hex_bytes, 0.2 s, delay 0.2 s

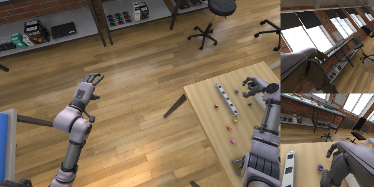R 591 643 274, -22 97 6, 41 4 91, 23, tips 16 20 108, 23 72 110, 5 44 74, -11 40 66, -27 38 59. L -212 575 260, 22 77 59, -20 63 -75, 96, tips 15 12 123, 26 -105 124, 5 -106 125, -16 -106 122, -40 -102 103. Base. Camera 683, 0 93 36, 100 0 0

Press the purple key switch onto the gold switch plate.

7D380984284498D817C29800800800800800800800800800800800800800800800800800800800800800000800800800800800800800800800800800800800800800800800800
